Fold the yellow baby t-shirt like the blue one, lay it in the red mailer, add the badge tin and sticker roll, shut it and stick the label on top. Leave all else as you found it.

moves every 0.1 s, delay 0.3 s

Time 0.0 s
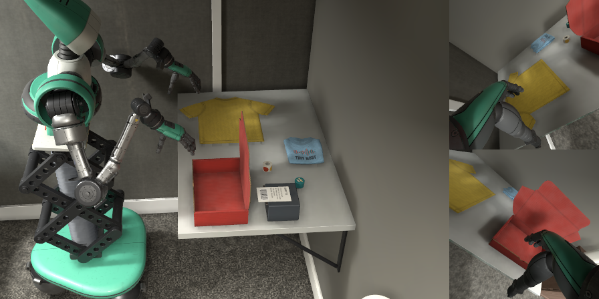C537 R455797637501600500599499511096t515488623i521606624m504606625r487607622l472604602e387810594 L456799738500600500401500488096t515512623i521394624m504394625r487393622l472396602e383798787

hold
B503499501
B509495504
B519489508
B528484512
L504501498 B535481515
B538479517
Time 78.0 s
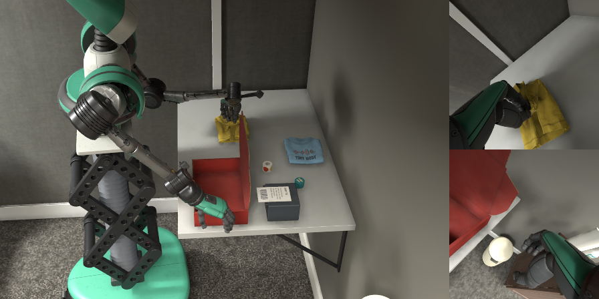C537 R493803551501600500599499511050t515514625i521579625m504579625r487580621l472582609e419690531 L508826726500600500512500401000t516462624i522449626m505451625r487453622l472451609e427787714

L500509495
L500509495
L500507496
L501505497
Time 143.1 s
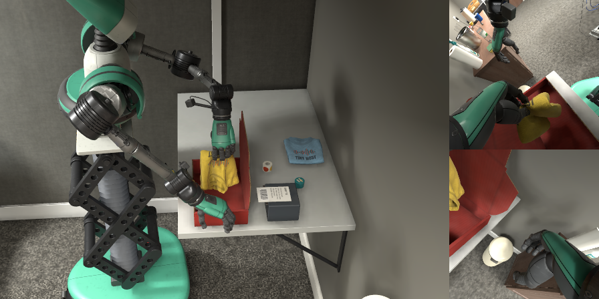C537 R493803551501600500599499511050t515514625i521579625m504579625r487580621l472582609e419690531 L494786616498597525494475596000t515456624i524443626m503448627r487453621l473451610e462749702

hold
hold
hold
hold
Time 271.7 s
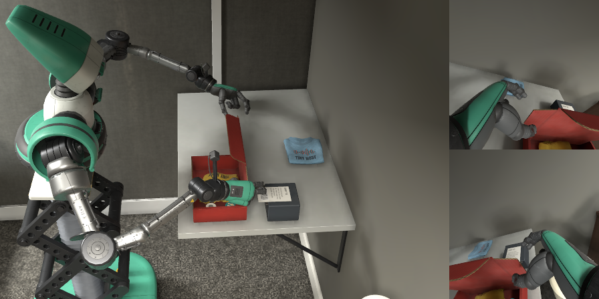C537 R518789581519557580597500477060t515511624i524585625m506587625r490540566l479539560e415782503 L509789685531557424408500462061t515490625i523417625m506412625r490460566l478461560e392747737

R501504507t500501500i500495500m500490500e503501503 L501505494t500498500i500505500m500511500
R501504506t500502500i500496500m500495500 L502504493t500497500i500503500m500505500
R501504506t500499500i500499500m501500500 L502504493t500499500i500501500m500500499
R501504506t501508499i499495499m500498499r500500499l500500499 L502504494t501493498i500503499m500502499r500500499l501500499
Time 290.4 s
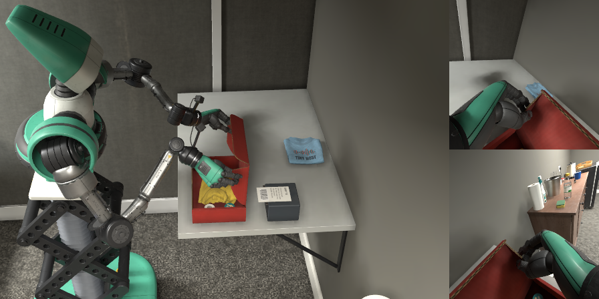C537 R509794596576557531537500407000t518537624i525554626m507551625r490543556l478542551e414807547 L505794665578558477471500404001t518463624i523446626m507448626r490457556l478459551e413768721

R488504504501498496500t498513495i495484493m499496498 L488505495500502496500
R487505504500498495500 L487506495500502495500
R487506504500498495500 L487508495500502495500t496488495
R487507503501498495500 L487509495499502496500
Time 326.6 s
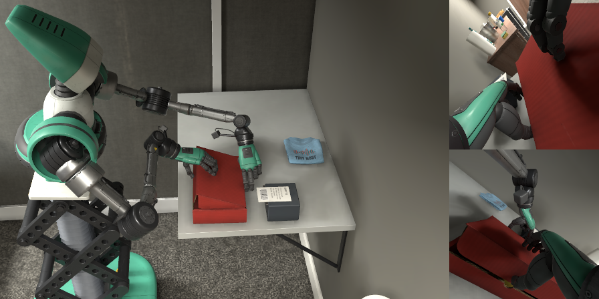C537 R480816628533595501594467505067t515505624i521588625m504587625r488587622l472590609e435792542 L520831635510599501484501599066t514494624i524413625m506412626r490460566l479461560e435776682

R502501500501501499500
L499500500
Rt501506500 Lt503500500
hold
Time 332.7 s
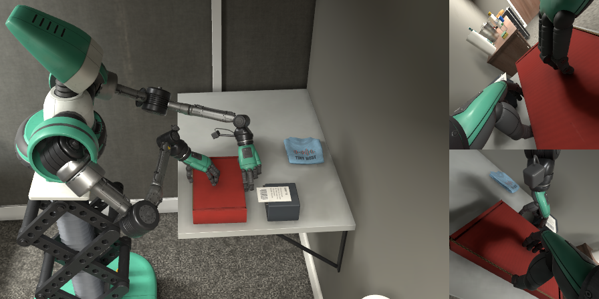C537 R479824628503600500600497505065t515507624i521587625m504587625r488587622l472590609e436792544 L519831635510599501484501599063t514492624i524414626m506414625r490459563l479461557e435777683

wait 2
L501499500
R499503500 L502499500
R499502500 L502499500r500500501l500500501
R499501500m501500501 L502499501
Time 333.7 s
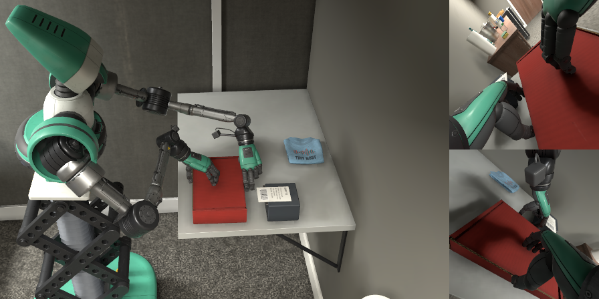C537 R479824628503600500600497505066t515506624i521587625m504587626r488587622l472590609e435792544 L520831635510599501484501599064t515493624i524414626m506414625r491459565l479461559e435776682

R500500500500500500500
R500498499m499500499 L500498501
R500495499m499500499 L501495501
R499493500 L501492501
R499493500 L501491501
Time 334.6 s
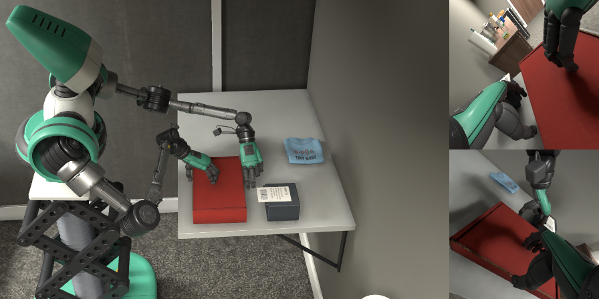C537 R479822628503600500600497505066t515506624i521587625m504587625r488587622l472590609e436792544 L521828636511599501484501599065t515493624i524413626m506413625r491459566l479461560e436775682

L499489503499497500500
L497489504499497501500
L496489505499496501500
L495488505498496501500
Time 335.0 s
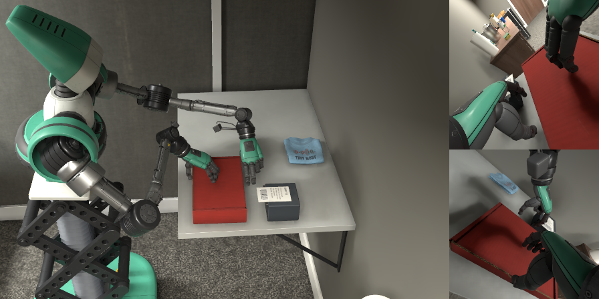C537 R479820628503600500600497505066t515506624i521587625m504587625r488587622l472590609e436792544 L521824637511599501484501599065t515493624i524413626m506413625r491459566l479461560e436774684

L494488507498496500500
L493488508499497500500
L492487509499497500500
L492486509499497501500
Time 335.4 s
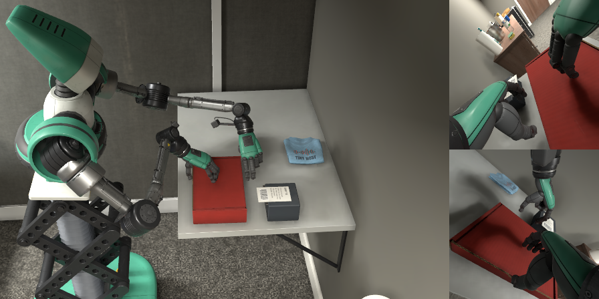C537 R479820628503600500600497505066t515506624i521587625m504587625r488587622l472590609e436792544 L519819639510600499478503597065t515493624i524413626m506413625r491459566l479461560e433776690

L494490507499497501500
hold
R500499500
hold
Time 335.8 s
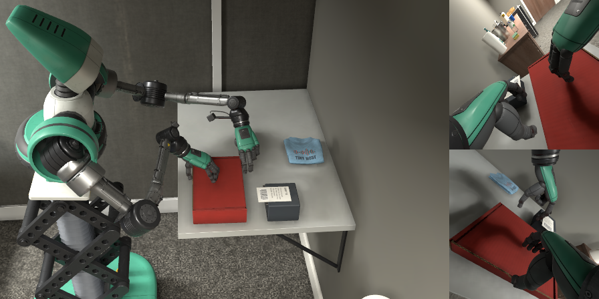C537 R479820628503600500600497505066t515506624i521587625m504587625r488587622l472590609e436792544 L516814642510600498473504596065t515493624i524413626m506413625r491459566l479461560e430776695

hold
hold
R500497497501499499500 L497498503499499500500t500496500i500504500m500504500
R501494493502497498500 L494497506498497499500t500490500i500509500m500509500
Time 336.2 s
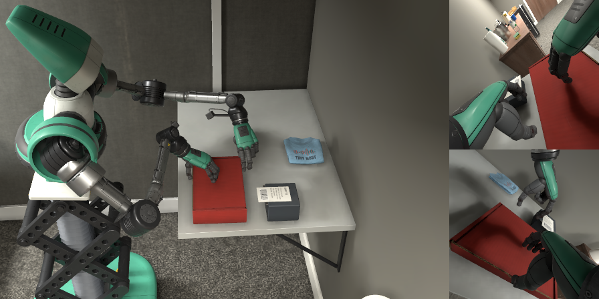C537 R479820628503600500600497505066t515506624i521587625m504587625r488587622l472590609e436792544 L516813643509600498473504596065t515493624i524413626m506413625r491459566l479461560e430776695

R503491489502495496500 L491497510496495499500t500488500i500512500m500512500
R504488486503494495500 L489496512495494498500t500489500i500512500m500512500
R505486483504492494500 L487496515494493498500t500490500i500512500m500512500
R506487480505491494500 L486496516494492498500t500491500i500513500m500512500
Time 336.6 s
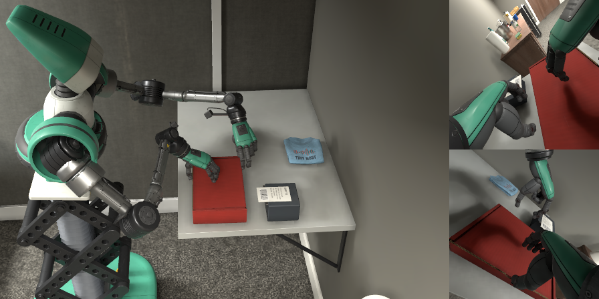C537 R479818625506600502599494508066t515506624i521587625m504587625r488587622l472590609e436791540 L514812645510599496469507595048t515485624i524421626m506421625r491459566l479461560e427778699

R507489477506490493500 L486498514494492499500t500490500i500513500m500512500
R508492476507489492500 L487499511494493499500t500490500i500506500m500507500
R508494476507488491500 L488500509494494498500t500491500i500505500m500505500
R508496477507488491500 L488500509495494498500t500496500m500503500
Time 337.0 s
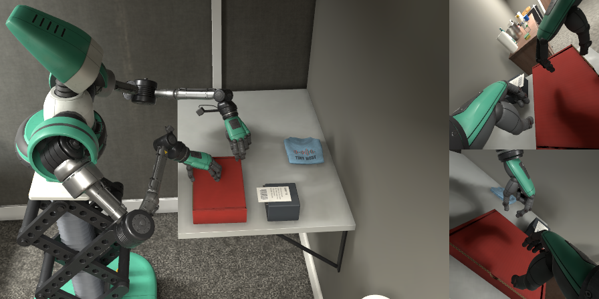C537 R482813619513599508597486518066t515506624i521587625m504587625r488587622l472590609e434789531 L509811650514598490461515591024t515474625i524436626m506435625r491459566l479461560e420781705

R508496478507488491500e480478460 L489500509496494499500t500498499i499503499e481501515
R508497479507488491500e480477464 L490500508496494499500t500492497i499505498m500505498r500500498l500500498
R509496479507488491500 L491500507495494499500t500499500i499500500m500501500r500501500l501500500
R510498479507488491500 L491501506495494499500i500499501l500500501
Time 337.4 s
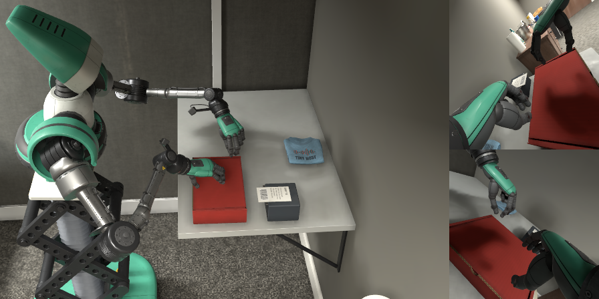C537 R486811609524595522589470534066t515506624i521587625m504587625r488587622l472590609e424781509 L504811654518597483452523585008t515465624i524443626m506442625r491459566l479461560e410784713

R510498479507488491500 L491500505496494499500m500498501l500500501
R510499480507487491500 L492500505496495498500
R510499480507487491500 L493500504495495498500
R511500481507488491500 L493500504495494499500
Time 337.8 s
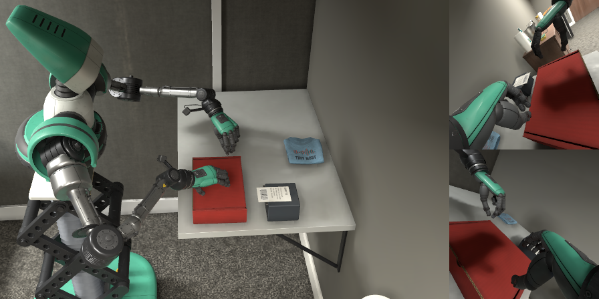C537 R490809602530589534579457543066t515506624i521587625m504587625r488587622l472590609e418774500 L501811656521596479446529579005t515464624i523443626m506443625r491460566l479461560e404785716

R512500482507488491500 L494500504496495499500
R513501482507488491500 L495500504497496499500
R515501482507488491500 L496501504497496499500
R517501483507488491500 L496501503497496499500
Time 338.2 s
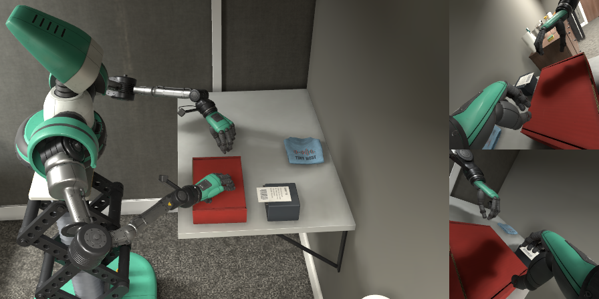C537 R494809594534581547564443551066t515506624i521587625m504587625r488587622l472590609e412768494 L498811658525594475441535573006t515464624i523443626m506443625r491460566l479461560e398785719

R518500484507488491500 L496501503498497499500
R518501484507488491500 L496501503498497500500
R518501485506488492500 L497502503498497500500
R517501487505489493500 L497502502498497499500
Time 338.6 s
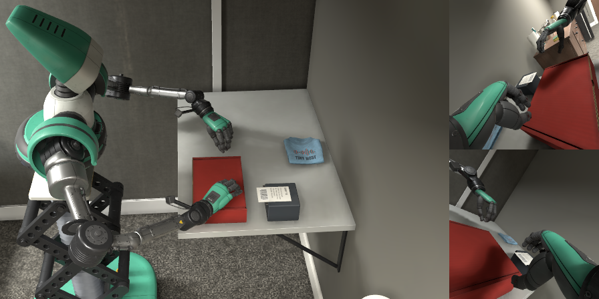C537 R502809587535570562544429555066t515506624i521587625m504587625r488587622l472590609e415765494 L496811659528592473438539568006t515464624i523443626m506443625r491460566l479461560e392786721

R516500490505491494500 L498501501498498499500
R513501492504493495500 L499501501498498500500
R509501494503495496500 L499501501
R507500496502496497500 L499501501499499500500
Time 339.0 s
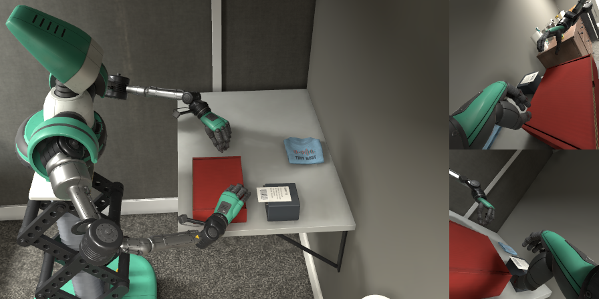C537 R508809582532562571530422555066t515506624i521587625m504587625r488587622l472590609e419767497 L495812660530591472436541564006t515464624i523443626m506443625r491460566l479461560e390786722

R504499498501498498500
hold
hold
hold
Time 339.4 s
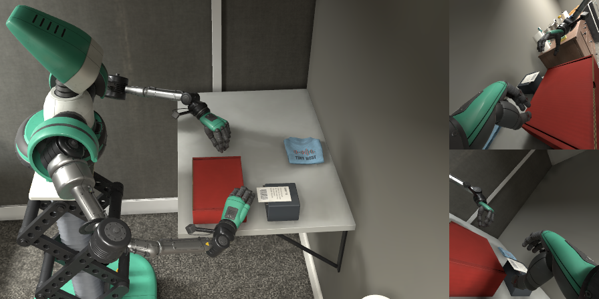C537 R512809580530558576521418554066t515506624i521587625m504587625r488587622l472590609e424770501 L495812660530591470434542562006t515464624i523443626m506443625r491460566l479461560e389786722

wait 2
Rt500498501i500503501m500501500r500499500
Rt500492501i501509501m501506501r500484496l501494501
Rt500486500i502513500m502513501r501461479l505468497
Rt500485498i502511499m502516500r502459459l507450475
Rt500490498i501507499m502512499r502473456l505461455
Ri501505499r501491472l501485461
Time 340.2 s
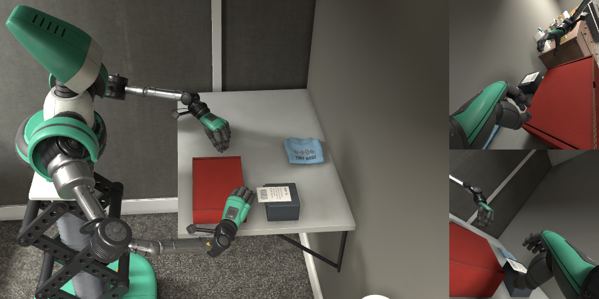C537 R512809580530558576521418554077t515501625i522594626m504591626r488576619l473584610e424770501 L495812660530591470434542562006t515464624i523443626m506443625r491460566l479461560e389786722

Rl500501477
Rm500501500r500500497l500501494
Rr500501495l501500496
Rr500500498 L500499500
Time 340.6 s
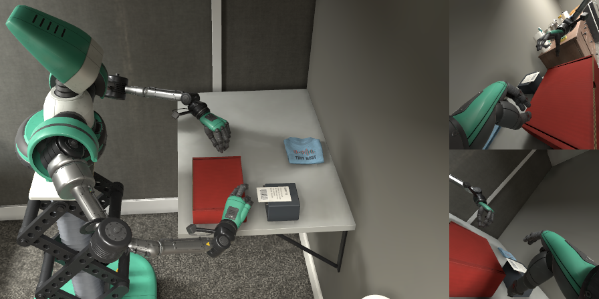C537 R512809580530558576521418554096t515488623i524604625m506605625r490540573l479537569e424770501 L495812660530591470434542562006t515464624i523443626m506443625r491460566l479461560e389786722

R500499500r500500498
Rr500500498l500500499e500503498 L500498500e501503502
Re499505496 Le501506504
R500500500e499507494 Le502509505
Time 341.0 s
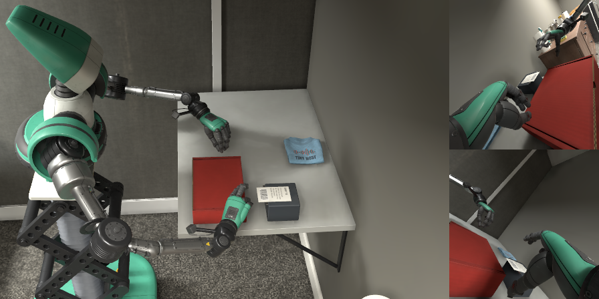C537 R512809580530558576521418554096t515488623i524606624m507606625r490540568l479539561e424770501 L495812660530591470434542562006t515464624i523443626m506443625r491460566l479461560e389786722

Re499507493 Le503509505
R500498500e499508493 Le503511505
R500497500e499509493 L500498500500500499500e504512506
Re499510492 L500498500e504513506
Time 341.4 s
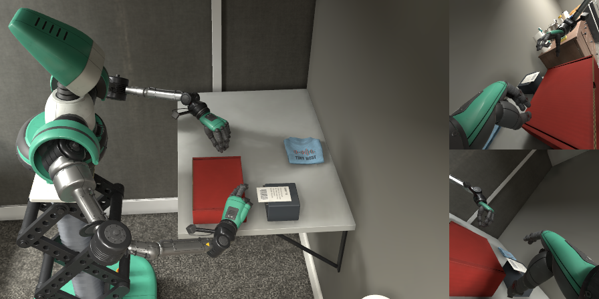C537 R512809580530558576521418554096t515488623i524606624m507606625r490540566l479539560e424771500 L495812660530591470434542562006t515464624i523443626m506443625r491460566l479461560e389788723

Re499511492 Le505514507
Re499511492 Le506515507
R500499500e500512492 Le507516506
Re500513493 Le508516506
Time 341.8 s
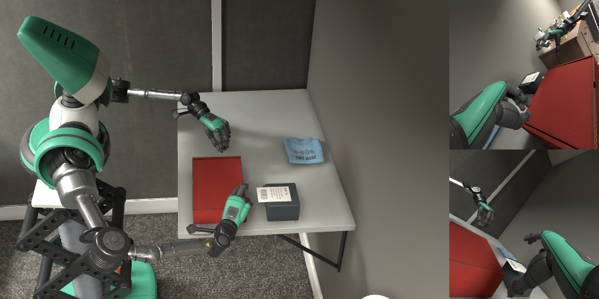C537 R512808580530558576521418554096t515488623i524606624m507606625r490540566l479539560e423775497 L495812660531590471435543562006t515464624i523443626m506443625r491460566l479461560e391793725

Re499513493 Le508516506
Re499513493 Le508516506
Re500513494 L500499501e509517506
R500499500e500514494 Le510518505
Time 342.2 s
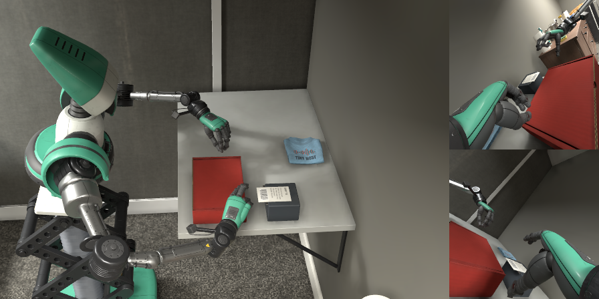C537 R512808580530558576521418554096t515488623i524606624m507606625r490540566l479539560e423780494 L495812660531590471435543562006t515464624i523443626m506443625r491460566l479461560e393799728

R501499499e500515495 Le511518505
Re500515495 Le511518505
R500499500501500500500e500516495 Le512518505
Re500515496 L500500500e512518504
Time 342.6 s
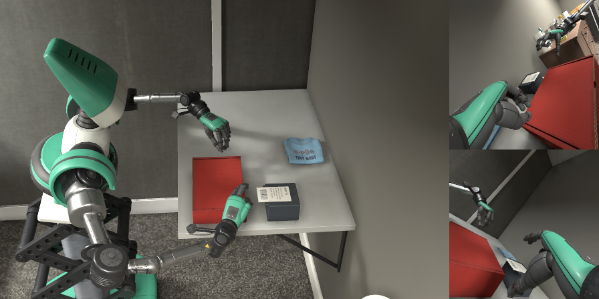C537 R512809580530558576521418554096t515488623i524606624m507606625r490540566l479539560e423785491 L495812660531590471435543562006t515464624i523443626m506443625r491460566l479461560e397806730

R500500500e500513497 Le511515503
Re500510498 L500500500e509512502
R500500500e500509499 Le507509502
Re501507499 L499501500500500501500
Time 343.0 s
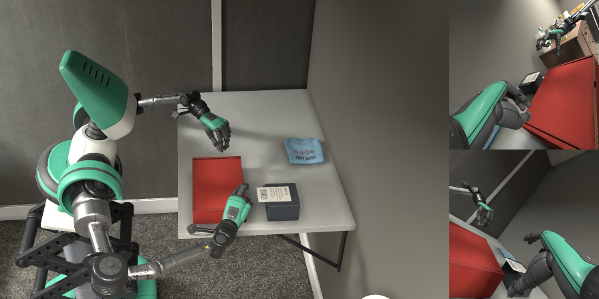C537 R512808580530558576521418553096t515488623i524606624m507606625r490540566l479539560e423793489 L495812660531590471435543562006t515464624i523443626m506443625r491460566l479461560e403815733

R500502500 L500501500
hold
hold
hold
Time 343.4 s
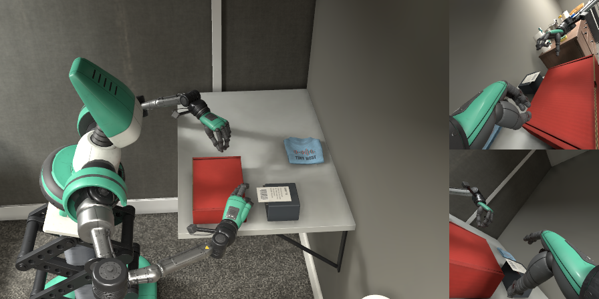C537 R512808580530557576521418553096t515488623i524606624m507606625r490540566l479539560e423796488 L495812660531591471434542562006t515464624i523443626m506443625r491460566l479461560e405818734

hold
hold
hold
hold
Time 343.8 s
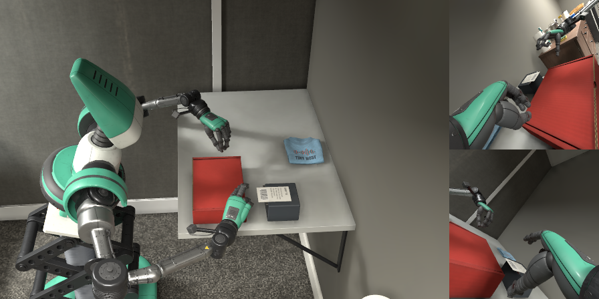C537 R512808580530557576521418553096t515488623i524606624m507606625r490540566l479539560e423796488 L495812660530591470434542562006t515464624i523443626m506443625r491460566l479461560e405818733

R500500500
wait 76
R501501500t500509501i500493501m500495500
R502502500501500499500t500515501i500488501m500490500
R504503500503500499500t500515501i500487500m500488500
R505504501504501498500t500513500i500489500m500488500
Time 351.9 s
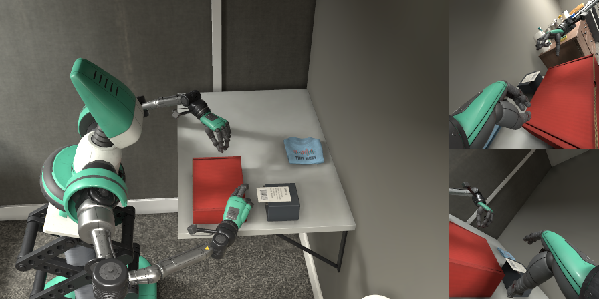C537 R512809580530557576521418553096t515488623i524605624m507606625r490540566l479539560e423796488 L495812660530591470434542562006t515464624i523443626m506443625r491460566l479461560e405818733

R506506501504501498500t500513500i500488500m500488500
R508506501505501498500t500514500i500487500m500488500
R508507502506500498500t500513500i500488500m500488500
R508507503506500498500t500510500i500488500m500488500
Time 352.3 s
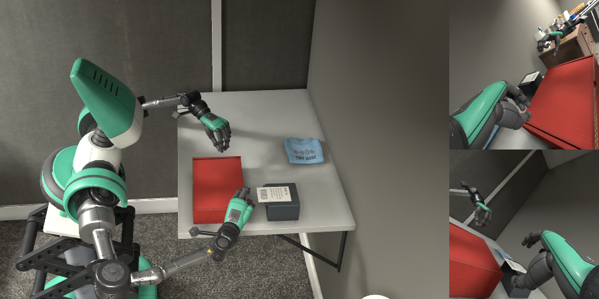C537 R514810580532554578520416550068t515507624i524588625m506591625r490540566l479539560e424797489 L495812660530591470434542562006t515464624i523443626m506443625r491460566l479461560e405818733

R508508503506500498500t500508500i500490500m500488500
R508507503506501497500t500502500i500495500m500493500
R507507503505501497500t500502500i500497500m500495500
R508507503505501498500t500502499i500498499m500498499
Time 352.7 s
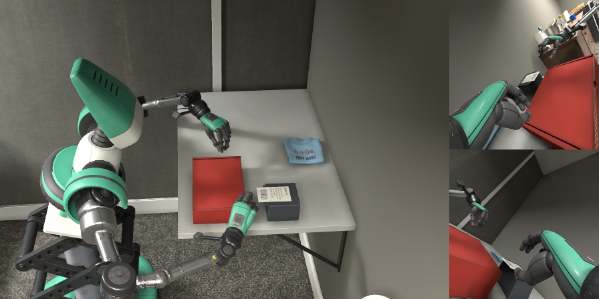C537 R517813581533546582518411543037t515522624i524572625m506575625r490540566l479539560e427801491 L495812660530591470434542562006t515464624i523443626m506443625r491460566l479461560e405818733

R508507504505500498500t501511497i499493498m500495498r500501498l500501498
R507507505505500498500t500501500i500499500m500499500r500501500l500501500
R507507507505500498500t500506499i499497500m500497500r500500499l500500499
R506507509505500498500t499496501i500503501m500501501r500500501l500499501
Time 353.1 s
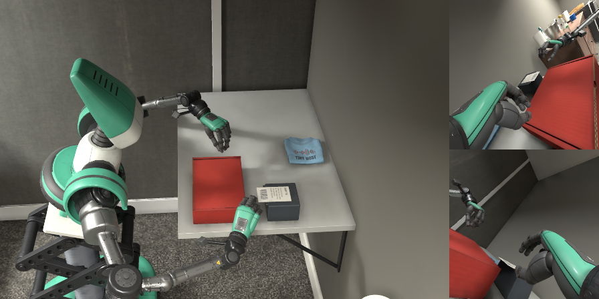C537 R521816582535539585515408536027t515526624i524567625m506569625r490540566l479539560e430806493 L495812660530591470434542562006t515464624i523443626m506443625r491460566l479461560e405818733

R506507512504500498500t500497501
R506507513504500498500r500500501
R505506514504500498500
R505506514504500498500
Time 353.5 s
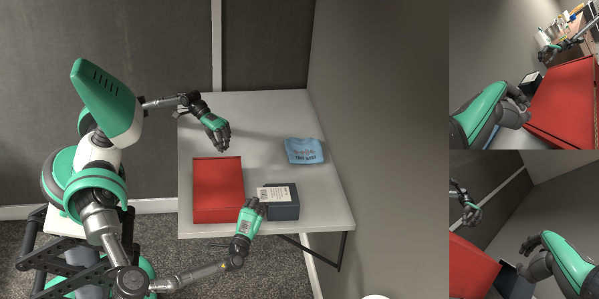C537 R524818585536532588512405529022t515529623i523565625m506567625r490540565l478539559e434812497 L495812660530591470434542562006t515464624i523443626m506443625r491460566l479461560e405818733

R504505513503500499500
R504505511503500499500
R503503509
R502502506502501499500
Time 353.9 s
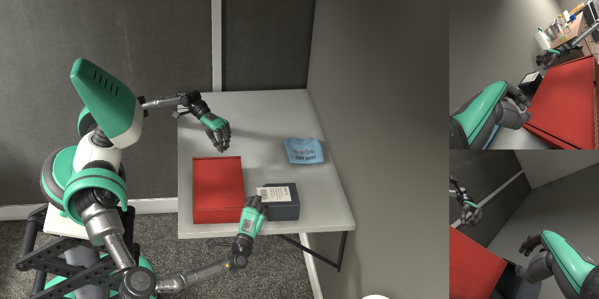C537 R526821591537526589509403524026t515527624i523567625m506568625r490540566l478539559e437818501 L495812660530591470434542562006t515464624i523443626m506443625r491460566l479461560e405818733

R500501503
hold
hold
hold
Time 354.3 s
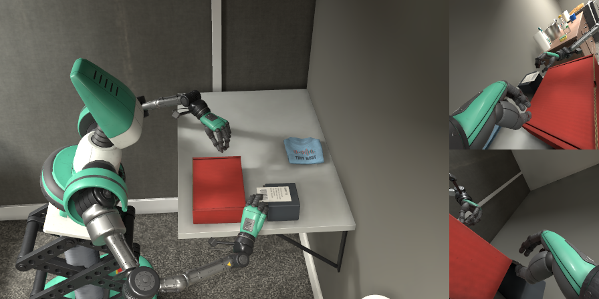C537 R527822594538522590509403521026t515527624i523567625m506568625r490540566l478539559e439821504 L495812660530591470434542562006t515464624i523443626m506443625r491460566l479461560e405818733

R500500502
R501500504
R502500505
R502500505
R502501505
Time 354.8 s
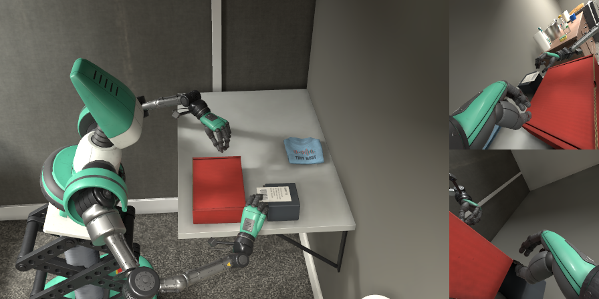C537 R527822595538522590509403521026t515527624i523567625m506568625r490540566l478539560e439821505 L495812660530591470434542562006t515464624i523443626m506443625r491460566l479461560e405818733

R502501505
R503501506
R502500506
R502500506500499500500
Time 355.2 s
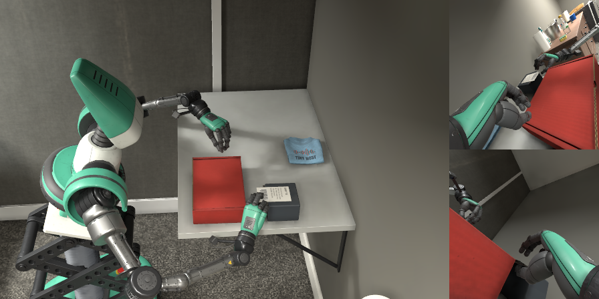C537 R528823597538522590509403521026t515527624i523567625m506568625r490540566l478539560e441822507 L495812660530591470434542562006t515464624i523443626m506443625r491460566l479461560e405818733

R502500505
R502500506
R502501506
R502501505
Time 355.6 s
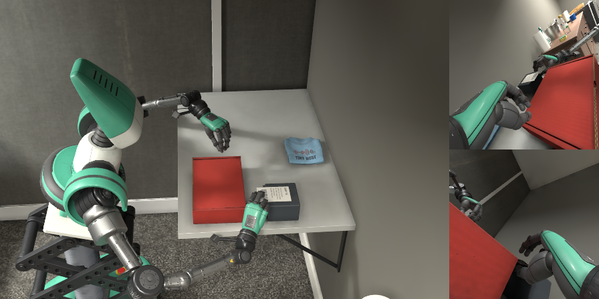C537 R529823599537522590508403521026t515527624i523567625m506568625r490540566l478539560e442823508 L495812660530591470434542562006t515464624i523443626m506443625r491460566l479461560e405818733

R502501505
R501500504
hold
hold
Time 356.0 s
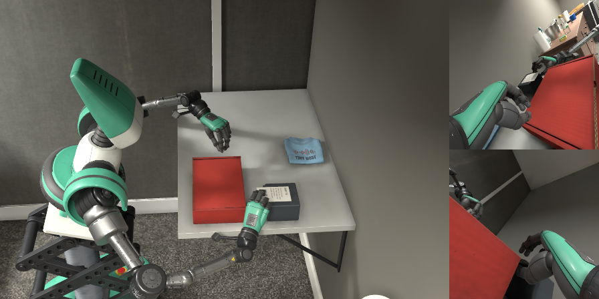C537 R530824602537522590509403521026t515527624i523567625m506568625r490540566l478539560e444824510 L495812660530591470434542562006t515464624i523443626m506443625r491460566l479461560e405818733

hold
hold
hold
R500499499
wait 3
Rt500504500i500497500m500496500
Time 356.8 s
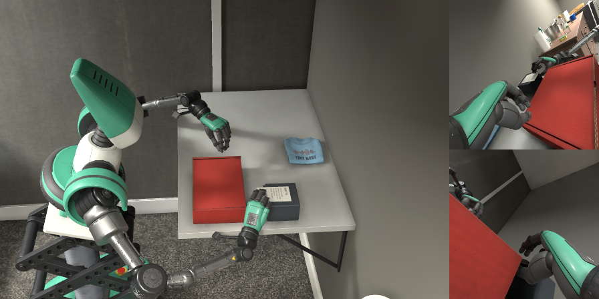C537 R530824602537522590509403521026t515527624i523567625m506568625r490540566l478539560e444824510 L495812660530591470434542562006t515464624i523443626m506443625r491460566l479461560e405818733

Rt500505500i500496500m500495500
Rt500505500i500495500m500495500
Rt500504500i500495500m500495500
Rt500504500i500495500m500495500
Rt500504500i500495500m500495500
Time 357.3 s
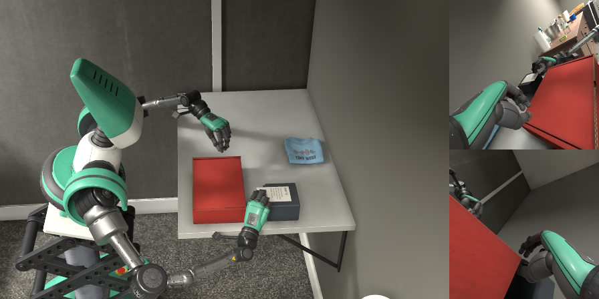C537 R530823602537522590509403521017t515531624i523563625m506563625r490540566l478539560e444824510 L495812660530591470434542562006t515464624i523443626m506443625r491460566l479461560e405818733

Rt500504500i500495500m500495500
Rt500504500i500495500m500495500
Rt500504500i500495500m500495500
Rt499504500i500495500m500495500
